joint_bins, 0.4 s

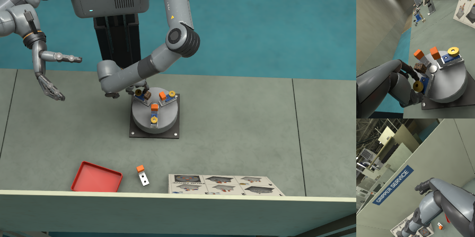R joints 29 64 11 128 -113 70 -62, 517 -138 628, 47 85 -22, 81 -52 -28, 96, tips 17 -13 122, 29 106 123, 6 107 125, -18 107 121. L joints 90 23 -112 97 -86 88 10, 338 60 151, 0 0 -100, 17 -98 0, 19, tips 16 -22 123, 26 -70 125, 6 -44 69, -13 -41 62. Torso joints 881. Camera 1108 42 1641, -38 10 -92, 15 99 5

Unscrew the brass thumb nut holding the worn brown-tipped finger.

126 128 130 128 129 128 127 255 128 128 128 128 128 128 128 128 128 128 128 128 128 127 128 128 128 128 129 39 129 125 128 128 131 128 128 128 131 128 128 130 128
